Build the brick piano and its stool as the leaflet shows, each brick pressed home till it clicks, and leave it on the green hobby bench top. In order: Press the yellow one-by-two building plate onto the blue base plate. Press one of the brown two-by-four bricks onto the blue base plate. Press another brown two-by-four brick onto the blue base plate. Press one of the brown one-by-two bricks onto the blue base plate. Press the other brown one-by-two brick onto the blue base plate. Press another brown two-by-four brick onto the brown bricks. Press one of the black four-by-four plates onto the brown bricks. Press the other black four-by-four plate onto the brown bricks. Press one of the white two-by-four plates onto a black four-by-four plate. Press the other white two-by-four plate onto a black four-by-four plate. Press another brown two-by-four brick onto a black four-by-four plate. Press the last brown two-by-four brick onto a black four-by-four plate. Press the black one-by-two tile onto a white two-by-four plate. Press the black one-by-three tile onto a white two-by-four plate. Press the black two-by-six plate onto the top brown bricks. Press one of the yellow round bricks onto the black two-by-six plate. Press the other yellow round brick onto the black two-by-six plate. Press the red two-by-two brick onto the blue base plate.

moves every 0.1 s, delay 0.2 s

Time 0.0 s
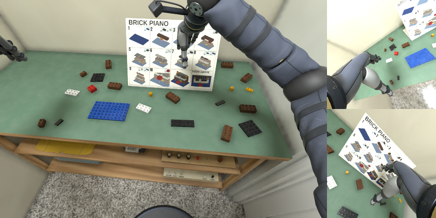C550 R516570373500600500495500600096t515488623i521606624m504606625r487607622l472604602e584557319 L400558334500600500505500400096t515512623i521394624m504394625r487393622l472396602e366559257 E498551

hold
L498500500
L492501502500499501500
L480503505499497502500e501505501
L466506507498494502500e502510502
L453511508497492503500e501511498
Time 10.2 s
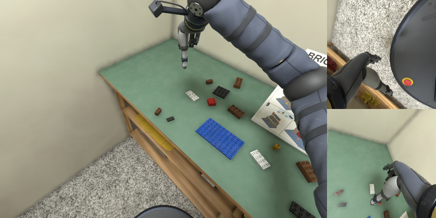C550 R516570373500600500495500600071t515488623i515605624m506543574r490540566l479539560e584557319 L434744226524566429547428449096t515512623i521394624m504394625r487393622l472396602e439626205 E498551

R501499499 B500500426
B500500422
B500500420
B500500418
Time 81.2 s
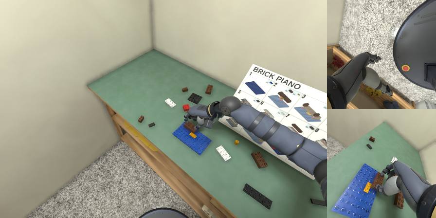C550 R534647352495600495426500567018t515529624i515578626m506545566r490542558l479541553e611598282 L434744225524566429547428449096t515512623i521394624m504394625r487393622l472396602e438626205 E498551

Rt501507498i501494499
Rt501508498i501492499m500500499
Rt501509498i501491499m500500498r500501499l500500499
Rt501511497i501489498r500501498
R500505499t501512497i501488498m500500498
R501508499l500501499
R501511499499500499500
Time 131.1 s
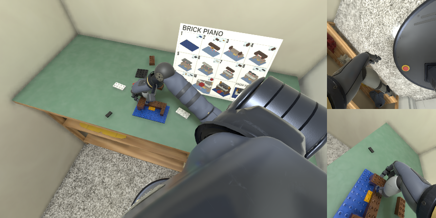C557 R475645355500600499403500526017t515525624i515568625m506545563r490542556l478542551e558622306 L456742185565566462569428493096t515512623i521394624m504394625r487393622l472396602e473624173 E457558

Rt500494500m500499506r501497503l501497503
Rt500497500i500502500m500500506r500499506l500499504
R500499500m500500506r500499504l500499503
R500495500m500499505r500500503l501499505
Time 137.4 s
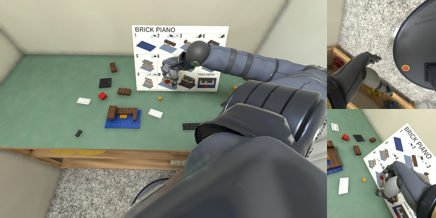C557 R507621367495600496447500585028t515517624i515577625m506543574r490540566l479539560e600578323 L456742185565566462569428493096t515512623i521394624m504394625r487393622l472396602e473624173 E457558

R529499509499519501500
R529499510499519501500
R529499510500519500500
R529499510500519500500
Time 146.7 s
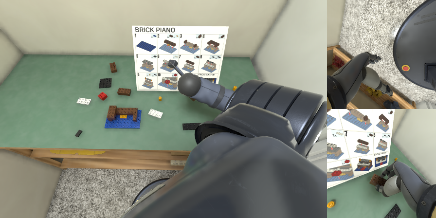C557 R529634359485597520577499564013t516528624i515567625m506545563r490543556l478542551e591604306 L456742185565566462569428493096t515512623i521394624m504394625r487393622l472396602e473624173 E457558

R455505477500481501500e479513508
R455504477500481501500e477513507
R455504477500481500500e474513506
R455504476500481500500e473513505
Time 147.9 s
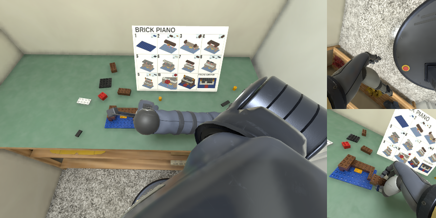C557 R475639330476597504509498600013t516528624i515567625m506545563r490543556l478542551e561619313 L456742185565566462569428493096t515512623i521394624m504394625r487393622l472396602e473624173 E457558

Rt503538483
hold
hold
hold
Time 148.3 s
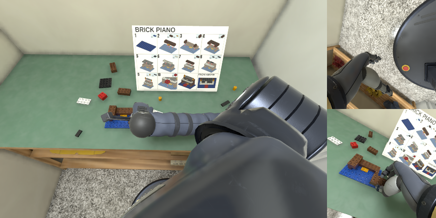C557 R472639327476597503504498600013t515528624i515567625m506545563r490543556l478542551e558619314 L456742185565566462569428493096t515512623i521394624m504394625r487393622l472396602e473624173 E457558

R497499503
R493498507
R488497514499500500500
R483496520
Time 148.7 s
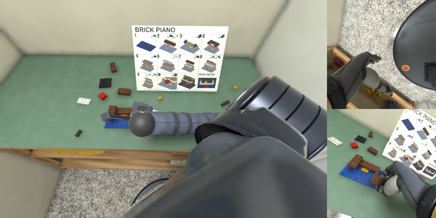C557 R471639328476597503504498600013t515528624i515567625m506545563r490543556l478542551e558619314 L456742185565566462569428493096t515512623i521394624m504394625r487393622l472396602e473624173 E457558

R478494525
R475494527e476496514
R477497525
R481501521
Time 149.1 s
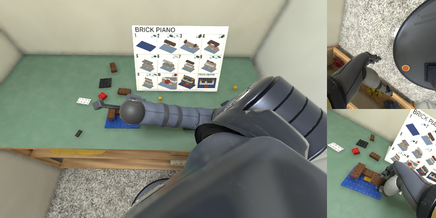C557 R463637337476597502504499600013t515528624i515567625m506545563r490543556l478542551e551619317 L456742185565566462569428493096t515512623i521394624m504394625r487393622l472396602e473624173 E457558

R488508513
R495513507
R498512502
R499508500
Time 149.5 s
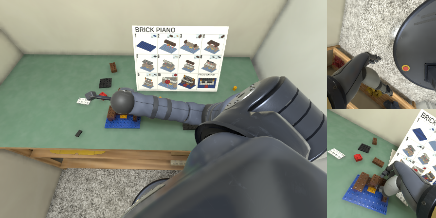C557 R456639345476597502504499600013t515528624i515567625m506545563r490543556l478542551e543618320 L456742185565566462569428493096t515512623i521394624m504394625r487393622l472396602e473624173 E457558

R500504500
R500502500
R501501500
hold
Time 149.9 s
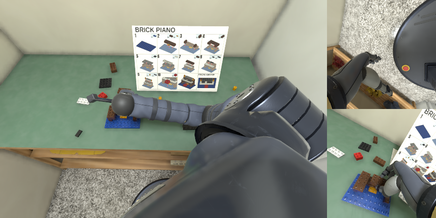C557 R455642345476597502504499600013t515528624i515567625m506545563r490543556l478542551e544619319 L456742185565566462569428493096t515512623i521394624m504394625r487393622l472396602e473624173 E457558

hold
hold
R498501500500499500500
R496502500500498500500
R495502500500498500500
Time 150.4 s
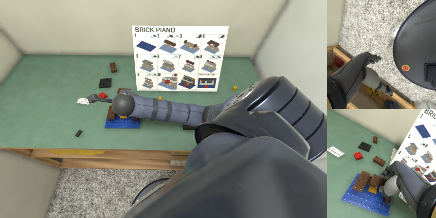C557 R455642345476597502504499600013t515528624i515567625m506545563r490543556l478542551e544619319 L456742185565566462569428493096t515512623i521394624m504394625r487393622l472396602e473624173 E457558

R496502500500498500500
R497502500
R499503500
R499503500
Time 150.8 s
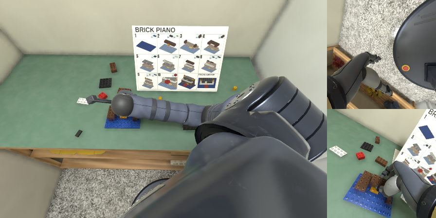C557 R454644345476597501501499600013t515528624i515567625m506545563r490543556l478542551e544619319 L456742185565566462569428493096t515512623i521394624m504394625r487393622l472396602e473624173 E457558

hold
R500502500
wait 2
R500506499
R500511498
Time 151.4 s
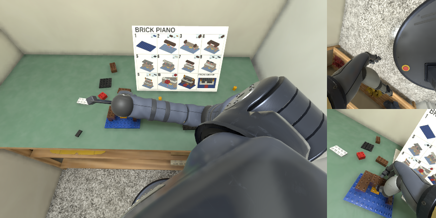C557 R453644345476597501501499600013t515528624i515567625m506545563r490543556l478542551e544619319 L456742185565566462569428493096t515512623i521394624m504394625r487393622l472396602e473624173 E457558

R500515498
R500518497
R500516497t505538482
R500515498498499499500
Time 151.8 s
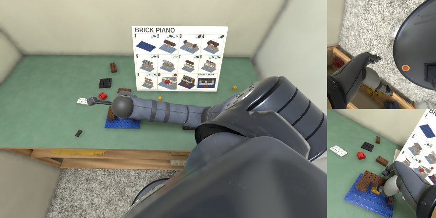C557 R453646346475597502501498600013t515528624i515568625m506545563r490543556l478542551e544619319 L456742186565566463569428493096t515512623i521394624m504394625r487393622l472396602e472624173 E457558

hold
hold
R500507499t503528489i506468488e499499502
R500501500t501510498i502488498
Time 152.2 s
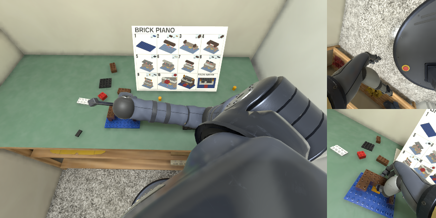C557 R453646346474596502500498600012t515530623i515569625m506545563r490543556l478542551e544619319 L456742186565566463569428493096t515512623i521394624m504394625r487393622l472396602e472624174 E457558

R499500500t500499500i500501500
Rt500498500i500502500
Rt500498500i500503500
Rt500497500i500503500
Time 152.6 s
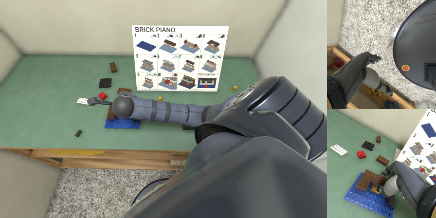C557 R453645345475597501500499600015t515528624i514570625m506545563r490543556l478542551e544619319 L456742185565566462569428493096t515512623i521394624m504394625r487393622l472396602e473624173 E457558

R500500500t500493500i500505500m500499505r500498504l501498502
R501500500i501503500m500498507r500499503l500499503
R501499500i501500500m500498508r500498506l500498506
R501495500m500500506r500499504l500500504
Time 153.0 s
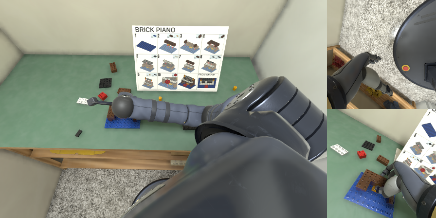C557 R453646345475597501500499600021t515524624i514575625m506545564r490542556l478541551e544619319 L456742185565566462569428493096t515512623i521394624m504394625r487393622l472396602e473624173 E457558

R500490501t500494501i500503500m500501504
R499483503500499499500t500486501i500512500r500500502l501500502
R496476507500496498500t500482500i500517500m500500501r500500502l500500502
R491474519500493497500t500487500m500500501r500500502
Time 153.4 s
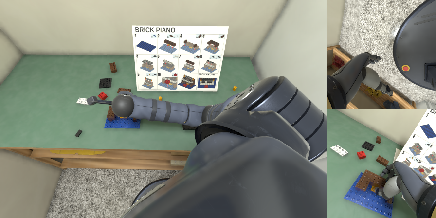C557 R453644345475597501500499600026t515519624i515576625m506544573r490540562l478540557e544619320 L456742185565566462569428493096t515512623i521394624m504394625r487393622l472396602e473624173 E457558

R487476531500491496500r500500502l500500501
R485478539500490496500r500500502e485480528
R484480541501490496500l501499501e485478527
R485483538501491496500
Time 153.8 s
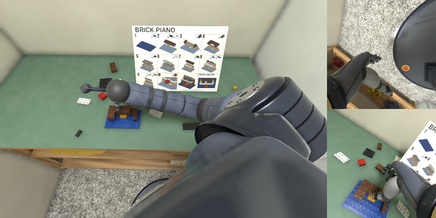C557 R450634352479598499491499600052t515501625i515592626m506544574r490540565l478540559e539614326 L456742185565566462569428493096t515512623i521394624m504394625r487393622l472396602e473624173 E457558

R487485533501492497500
R490488527501494498500
R492490521501495498500
R494493514500497499500
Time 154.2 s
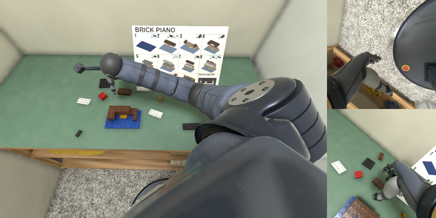C557 R444626368486599497477499597052t515501625i515593626m506544574r490540566l479539560e532606336 L456742185565566462569428493096t515512623i521394624m504394625r487393622l472396602e473624173 E457558

R497496508500498500500
R499499503
hold
hold
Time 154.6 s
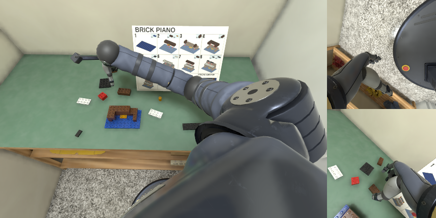C557 R441623375488599497472500596052t515501625i515593626m506544574r490540566l479539560e529603339 L456742185565566462569428493096t515512623i521394624m504394625r487393622l472396602e473624173 E457558

hold
R500500500 B500500505
B500500516
B500500528
R498500499 L500500499 B500500539
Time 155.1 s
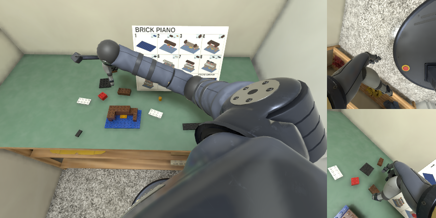C557 R441623375487599497472499596052t515501625i515593626m506544574r490540566l479539560e529603339 L456742185565566462569428493096t515512623i521394624m504394625r487393622l472396602e473624173 E457558

B500500549
B500500559
R499500499 B500500566
B500500571
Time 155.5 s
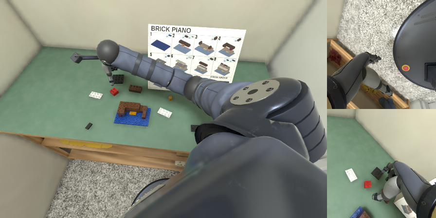C557 R441623375487599497472499596052t515501625i515593626m506544574r490540566l479539560e529603339 L456742185565566462569428493096t515512623i521394624m504394625r487393622l472396602e473624173 E457558

B500500575
B500500578
B500500580
B500500579
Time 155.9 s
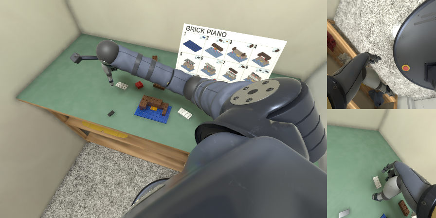C557 R440623375488599497472499596052t515501625i515593626m506544574r490540566l479539560e529603339 L456742185565566462569428493096t515512623i521394624m504394625r487393622l472396602e473624173 E457558

B500500576
B500500571
B500500565
B500500558
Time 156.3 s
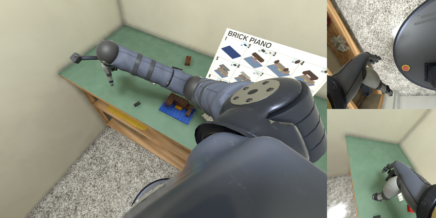C557 R440623375488599497472500596052t515501625i515593626m506544574r490540566l479539560e526603339 L456742185565566462569428493096t515512623i521394624m504394625r487393622l472396602e474624172 E457558

B500500549
B500500539
R501499501 B500500528
B500500517
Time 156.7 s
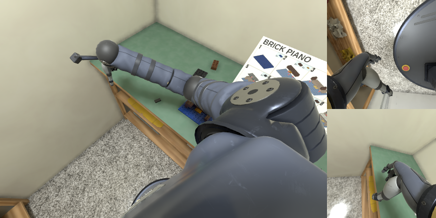C557 R440623375488599497472499596052t515501625i515593626m506544574r490540566l479539560e529603339 L456742185565566462569428493096t515512623i521394624m504394625r487393622l472396602e473624173 E457558

R502500501 L500500501 B502500506
B510500501
B523500499
R498502502500500499500 B537500500
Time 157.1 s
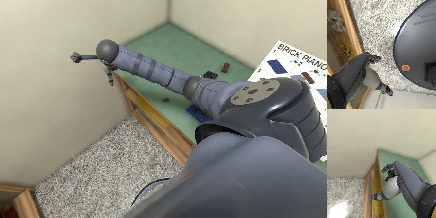C557 R441623375488599497472499596052t515501625i515593626m506544574r490540566l479539560e529603339 L456742185565566463569428493096t515512623i521394624m504394625r487393622l472396602e473624173 E457558

R497503503 B549500500
B556500500
B560500500
B559500500
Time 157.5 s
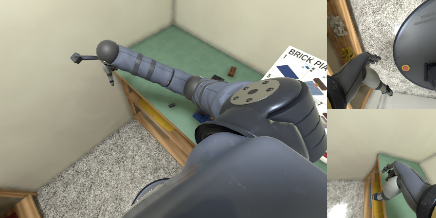C557 R441623375488599497472499596052t515501625i515593626m506544574r490540566l479539560e529603339 L456742185565566463569428493096t515512623i521394624m504394625r487393622l472396602e472624173 E457558

B554500501
B546500501
B535500500
B521500500
